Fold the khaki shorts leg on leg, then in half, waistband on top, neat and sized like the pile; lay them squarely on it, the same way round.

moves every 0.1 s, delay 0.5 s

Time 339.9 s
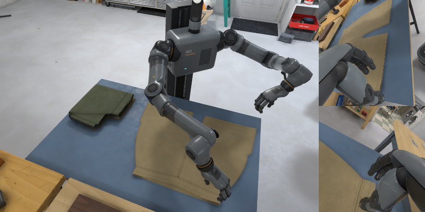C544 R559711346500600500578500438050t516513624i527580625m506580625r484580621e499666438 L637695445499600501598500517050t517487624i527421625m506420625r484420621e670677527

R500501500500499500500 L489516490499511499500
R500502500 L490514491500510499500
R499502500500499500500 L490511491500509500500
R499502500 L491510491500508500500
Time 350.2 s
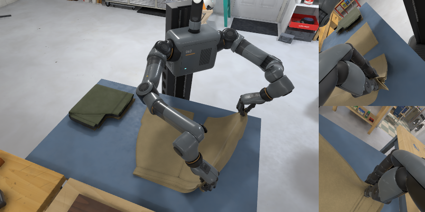C544 R549705350501600501585500447001t516535624i524552625m506553626r487548621e488665440 L608688437500600501595500470000t514463624i524450625m506448625r487452621e660667504

R488490505 L478481509
R492494503500499500500 L485488506
L495496503
hold
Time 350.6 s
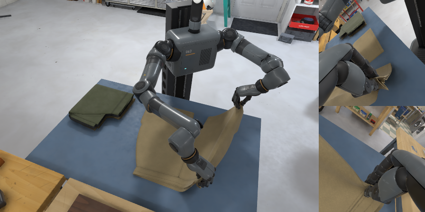C544 R545700352501600500586499449001t516535624i524552625m506553626r487548621e484664441 L600679440500600501595500469000t514463624i524450625m506448625r487452621e658664501

hold
hold
hold
hold
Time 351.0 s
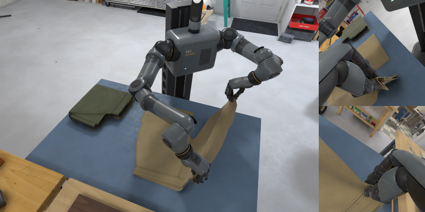C544 R540697353502600500587498451001t516535624i524552625m506553626r487548621e481663442 L592672443500600500595500468000t514463624i524450625m506448625r487452621e657662499

hold
hold
hold
hold
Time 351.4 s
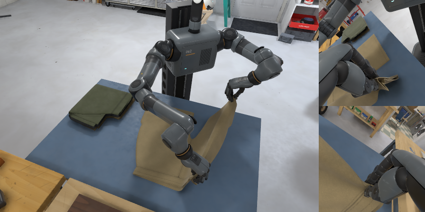C544 R540697353502600500587498451001t516535624i524552625m506553626r487548621e481663442 L592673443500600500595500468000t514463624i524450625m506448625r487452621e657662499

hold
hold
R495493504499499500500 L488490505500501499500
R489487507499498499500 L477480510499501499500
R484487508499498498500 L471479513498500498500
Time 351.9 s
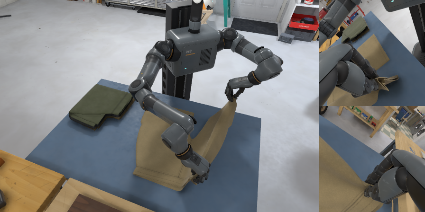C544 R540697353502600500587498451001t516535624i524552625m506553626r487548621e481663442 L592673443500600501595500468000t514463624i524450625m506448625r487452621e657662499

R483490507499498497500 L470484513499500498500
R483493506499498497500 L470488512
R484495506499498497500 L470490511500501499500e489491490
R483496507499499497500m500485492 L469491512499501499500e490490491
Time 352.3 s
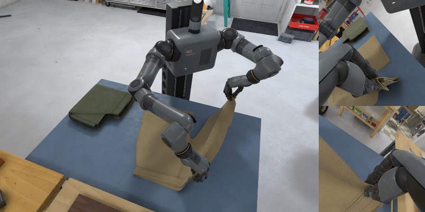C544 R538694355503600499588497453001t516535624i524552625m506553626r487548621e478663443 L586668446501600500595499467000t514463624i524450625m506448625r487452621e655660497

R482496507499499497500 L468492513499501499500
R482497507499498497500e484498510 L468495514
R482498507499498497500 L468497513499500499500
R482499506498498497500 L468499512499500498500
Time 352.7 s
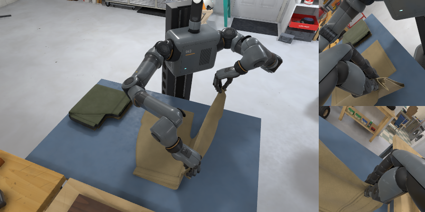C544 R532691357507600497589493455001t516535624i524552625m506553626r487548621e471663446 L575663450504600499594496467000t514464624i524450625m506448625r487452621e651656493

R482501506499498497500 L468501513
R482502507499498497500 L468503513499501499500
R483503507499499497500 L468505513
R483503507499499497500 L469506513500500499500
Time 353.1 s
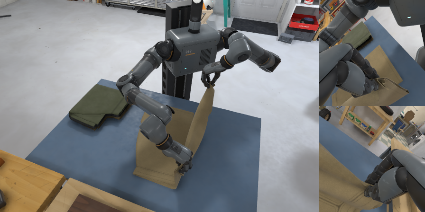C544 R524690360512599496589488457001t516535624i524552625m506553626r487548621e463662451 L561661456506600498594494466000t514464624i524450625m506447625r487452621e645653488

R483504506499498497500 L470509512500500498500
R483505506498498497500 L470510512499501499500
R484506506498498497500 L471512512499501499500
R485507506499498497500 L472513512
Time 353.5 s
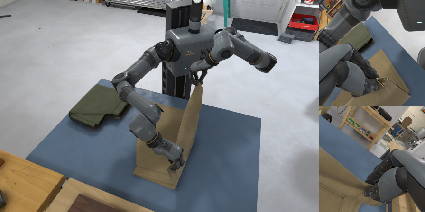C544 R516691363517598494590482459001t516535624i524552625m506553626r487548621e458663455 L545663462508600497593491465000t514464624i524450625m506447625r487452621e637651484

R485508506499499497500 L474515511499500499500
R486509505499499497500 L475516510499500499500
R487509505499498497500 L476517510499501499500
R487510505498498497500 L477519509499501499500
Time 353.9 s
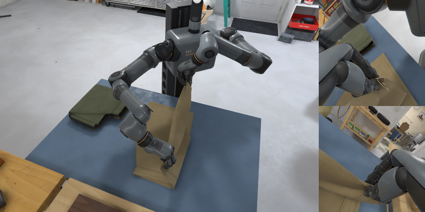C544 R509693366521597491590477463001t516535624i524552625m506553626r487548621e453664460 L533667467511599496593488464000t514464624i524450625m506447625r487452621e629650481

R488510505498498498500 L478520508499500499500
R489510504499498498500 L480520508500500499500
R490510504499498497500e497503505 L482520508500501499500
R491511504498499497500e496503505 L484522507499501499500
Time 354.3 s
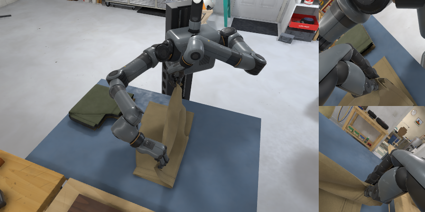C544 R503697368526596490589472465001t516535624i524552625m506553626r487548621e450666464 L522675471513599495592486464000t514464624i524450625m506447625r487452621e621650479

R491511503498499497500 L484522507499500499500
R492512503498498497500 L486522507499500499500
R493511503498498497500 L487522505499501499500e490503500
R494511503498499497500 L489522505500501498500e490503500
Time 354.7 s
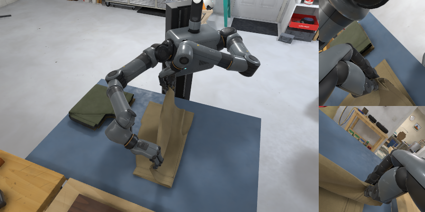C544 R498702370530595489589468468001t516535624i524552625m506553626r487548621e448668466 L513684474515599494592484463000t514463624i524450625m506447625r487452621e614652477

R495511503498499497500 L490522505e490504500
R495512502499498497500 L491522504499500499500
R495511501499498498500 L492521503499501499500
R497511501498498497500 L494521503499501499500e493498500
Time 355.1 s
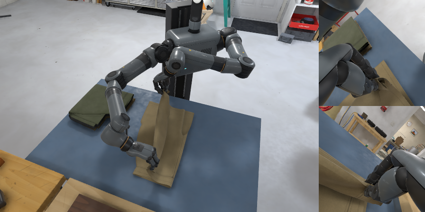C544 R495706371535593486588463471001t516535624i524552626m506553626r487548621e447670468 L507694476517598493591481463000t514463624i524450625m506447625r487452621e608654477

R497510501498499497500 L495519503499500499500e493489499
R499506501 L497511502
L499503501500500500500
hold
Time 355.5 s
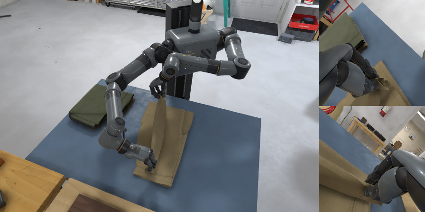C544 R493712372539591485587459474001t516535624i524552626m506553626r487548621e448674469 L504704478520598493590479462000t514463624i524450625m506447625r487452621e604656477

L501500500
hold
hold
hold
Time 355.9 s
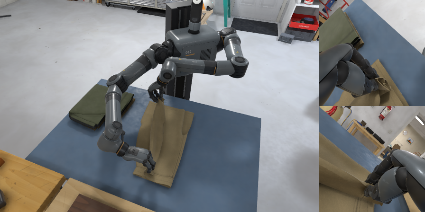C544 R492714372541590484586456475001t516535624i524553626m506553626r487548621e448677470 L502708479521597492590478462000t514463624i524450625m506447625r487452621e602653477

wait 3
R503497499 L506494498
R506494498500500501500 L512488496
R509493497 L517485494
R511493496500500501500e503494495 L518484494501500501500
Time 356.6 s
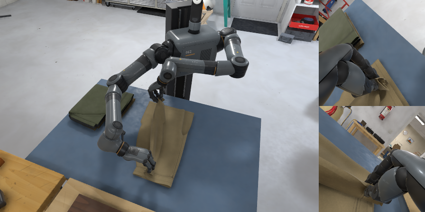C544 R492714372541590484587457475001t516535624i524553626m506553626r487548621e448677470 L503708478520598492590478462000t514463624i524450625m506447625r487452621e603654477

R512492496500500501500 L520483492
R512491495501500501500 L522482491
R513491496501501502500 L523481491500499501500
R514489495 L525480490
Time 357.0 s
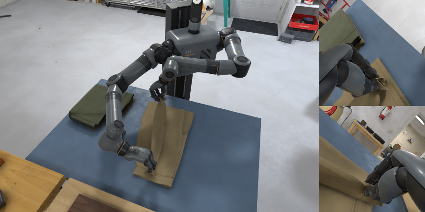C544 R495712371540590485587458475001t516535624i524553626m506553626r487548621e448676469 L508703476520598492590478462000t514463624i524450625m506447625r487452621e607652477

R515490495500500502500 L527479490501500501500
R516489494 L527479490
R516490494501501501500 L528479489
R515490494501501502500 L529479489501500500500
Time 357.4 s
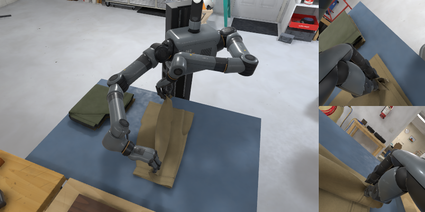C544 R500708369538592485588460474001t516535624i524552626m506553626r487548621e450674466 L517695473518598492591480463000t514463624i524450625m506447625r487452621e616650478

R516489494 L529479489501499501500
R516489494500501502500 L528480489
R516490494501501502500 L528481489
R515490495 L528482489500500501500
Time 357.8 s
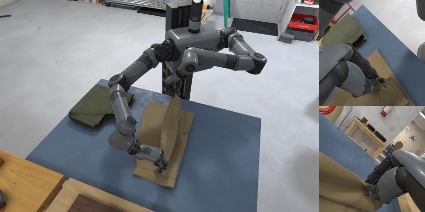C544 R506704367536592486588462473001t516535624i524552626m506553626r487548621e452672463 L528687468517598493591481463000t514463624i524450625m506447625r487452621e626649480

R515491495501500501500 L526483490
R515491495500501502500 L525484490501500500500
R513492495500501502500 L524485491501500500500
R512493496 L522486492
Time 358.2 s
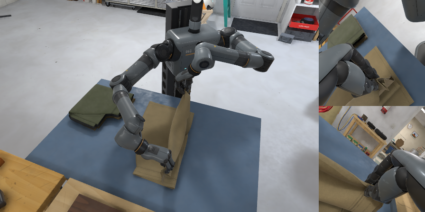C544 R513700364533593487589464471001t516535624i524552626m506553626r487548621e455671460 L540678464516599494592483463000t514463624i524450625m506447625r487452621e635647483

R511494496501500501500 L520488492500499501500e510495506
R510494496e506495493 L519490492e511495505
R509495497500500501500 L516492494
R507496498500501501500 L513493495501500500500
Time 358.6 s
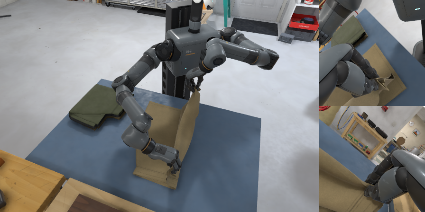C544 R520696361531594488590467470001t516535624i524552626m506553626r487548621e458669456 L552670459514599494592485463000t514463624i524450625m506447625r487452621e641647486

R505498499 L508496498
R501499499 L502499500
R497501501 L496503502
R495503502499499499500 L491507503499500499500
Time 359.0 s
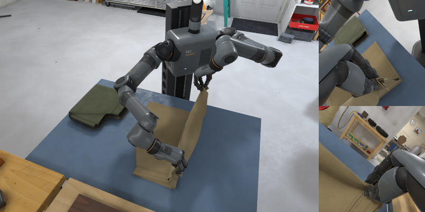C544 R524694360529595489590468470001t516535624i524552626m506553626r487548621e461668453 L560666456513599495592486464000t514463624i524450625m506447625r487452621e646645489

R493505503 L488510505
R492506503499499499500 L486511506500500499500
R491506503499499498500 L485513506500501499500
R490507504 L484514507
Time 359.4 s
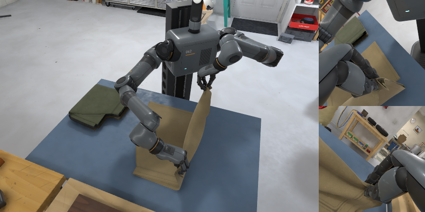C544 R524694360529595488590469469001t516535624i524552626m506553626r487548621e462668453 L560667456513599495592486464000t514463624i524450625m506447625r487452621e646645489

R489508504499499499500 L482515507499500499500
R489508504499499498500 L481516508
R488509505499499498500 L481516508499500499500
R488509505499499498500 L481517508
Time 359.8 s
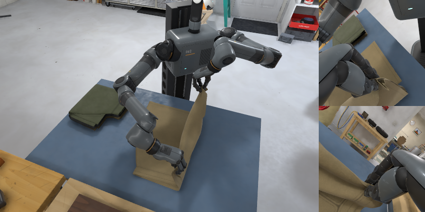C544 R521696361531594488590466471001t516535624i524552626m506553626r487548621e460669455 L555671458515599495592484463000t514463624i524450625m506447625r487452621e643647487

R489508504499499498500 L481516508500501499500
R489508504499499498500 L481516507499501499500
R490508504499499498500 L482515507499500499500
R490508504499499498500 L483514507e490499496
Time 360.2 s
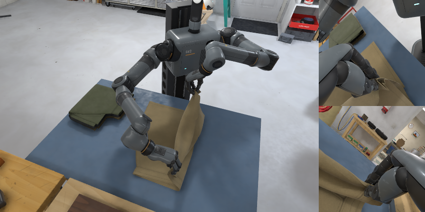C544 R516700363534593487589464472001t516535624i524552626m506553626r487548621e457671458 L547678461516598494591483464000t514463624i524450625m506447625r487452621e639649485

R491507504499499498500 L484513507500500499500e491501496
R492506504 L486512506e489502496
R493506503499499499500 L488511505499500499500
R494503502 L490508504
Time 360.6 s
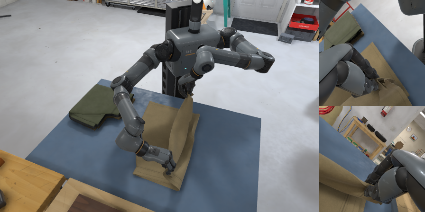C544 R512703364537592485588461474001t516535624i524552626m506553626r487548621e455673461 L539685464518598493591481463000t514463624i524450625m506447625r487452621e634650482

R497502501 L495504503
hold
R500500500
L500500500
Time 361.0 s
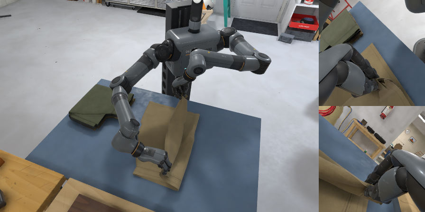C544 R508707366539591484588458476001t516535624i524552626m506553626r487548621e453675463 L532691467520598493590479463000t514463624i524450625m506447625r487452621e629651481

hold
hold
R499501501 L498502501
R498502501500500499500 L494506503500501500500
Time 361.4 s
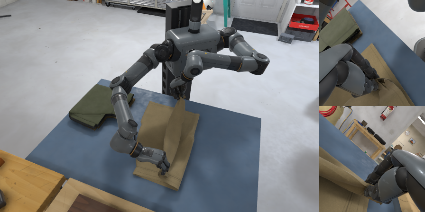C544 R507707366539591484588458476001t516535624i524552626m506553626r487548621e453675463 L531692467520598492591479463000t514463624i524450625m506447625r487452621e628651480

R496503502 L491509504
R494505502499500499500 L489511504500500499500
R494506502499499499500 L487512505499500499500
R493506503 L486513506
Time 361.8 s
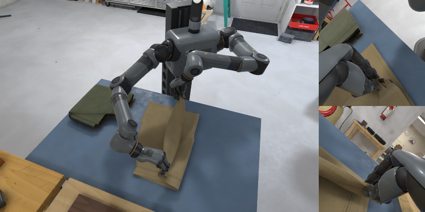C544 R507707366539591484588458476001t516535624i524552626m506553626r487548621e453675463 L531692467520598492591479463000t514463624i524450625m506447625r487452621e628651480

R493506503500500498500 L486514507499500499500
R493507503499500498500 L485516507
R492508503 L484516507500501499500
R492508503499499499500 L484516507500501499500
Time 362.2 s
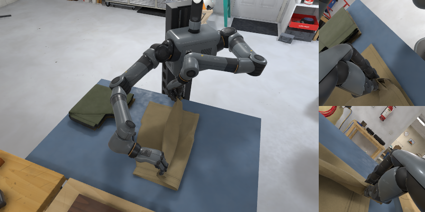C544 R505709367541590484587457477001t516535624i524552626m506553626r487548621e453676464 L526697469521597492590478463000t514463624i524450625m506447625r487452621e624652479

R492507503499499498500 L484516506
R492507503 L484516507499500499500
R493507503500500499500 L485515507
R493506503499499499500 L486514506
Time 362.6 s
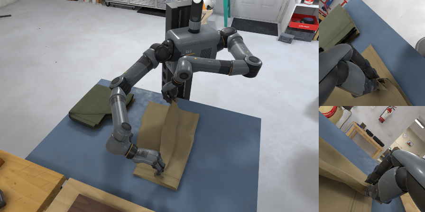C544 R501713368543589483586454478001t516535624i524553626m506553626r487548621e452678466 L519705472523597492589476462000t514463624i524450625m506447625r487452621e617654478

R494505502499499499500 L487514505500501499500
R495505502499500499500 L488512505
R495505502500500499500 L490510505e490498500
R495504502500500499500 L491508505499500500500e490492499
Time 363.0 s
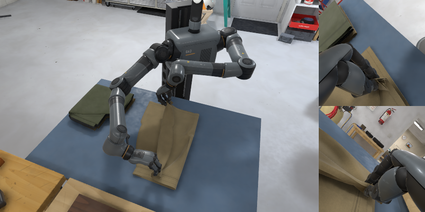C544 R498716369545588483585453479001t516535624i524553626m506553626r487548621e452679467 L513711474524597491589474462000t514463624i524450625m506447625r487452621e610656477

R498502501e499498500 L495505503
R499501501
L500500500
hold
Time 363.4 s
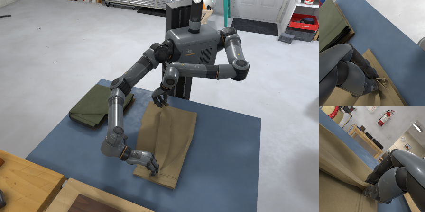C544 R495718370546587482585451480001t516535624i524553626m506553626r487548621e452681468 L507717477525596490588473461000t514463624i524450625m506447625r487452621e604657477

hold
R499499500501500502500t506541479i498475488m500487493r500501500 L498500501501500501500t508460479i498522489m500512493r500499500
R498499501502500505500t503523490i499490495m500498496r499510501 L497500501501500503500t505478490i499507496m500501497r499491501
R498499501502500507500t501497498i501511499m500513499r498521501 L497500501501500503500t503505499i501484502m500487500r498482501
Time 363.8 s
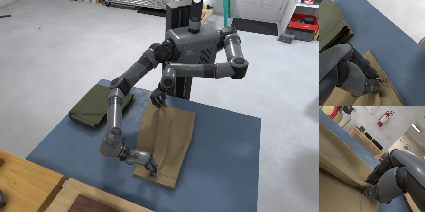C544 R495719371546587482584451480001t516535624i524553626m506553626r487548621e451680468 L506718477525596490588473462000t514463624i524450625m506447625r487452621e603655477

R498499501502499507500t501483499i502521499m500517499r498523500 L498500502501500503500t503519500i502476500m500483500r498480500
R498500501502499506500t501479500i502520500m500516499 L497500502502500503500t503522500i502477499m500483500r498481499
R498500500502500506500i502516500m500513500r499509499 L497500501502500503500m500487500
R498499500503500507500t500494500i501506499m500506500 L497500501501500504500t500505500i500495500m500493500
R498499501503500507500t499497500i500501499 L497500501501500504500m500497500
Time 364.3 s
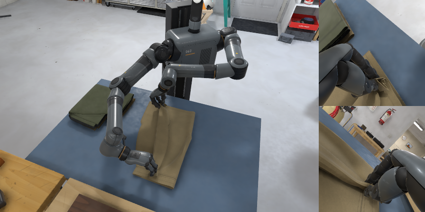C544 R494718371541590484587456479003t516537623i524555625m506558625r486558622e451678468 L505718477523597491589476461001t515462623i524446625m506444624r487444622e603656477

R498500501502500507500i500499500 L498500501501500503500i500501500
R498500501502500507500t499500500 L497500501501499503500
R498499501502500506500 L497500501501499503500
R498499501502500506500 L498501501501500503500
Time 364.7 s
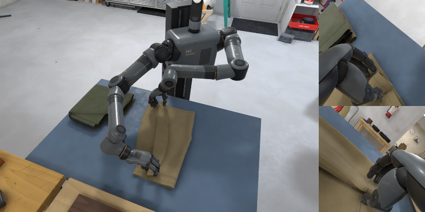C544 R493718371532594488591466478041t517519623i526576625m506575624r485575621e450675466 L504718478518598493590481461042t518483623i526424624m506425625r485425621e604658478

R498500501503500507500 L498501501501500503500
R498500501503500507500 L497500501502500503500
R498499500502500506500 L497500501502500504500
R499500501502500506500 L497500501501500503500
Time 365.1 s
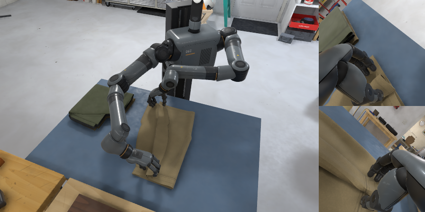C544 R492719372523597491594476477041t516518623i526575625m506576624r485575621e450673466 L502718479513599495591486461040t517482624i526425624m506425624r485425621e605660478

hold
L499500501500500501500
R499500500
L500500500
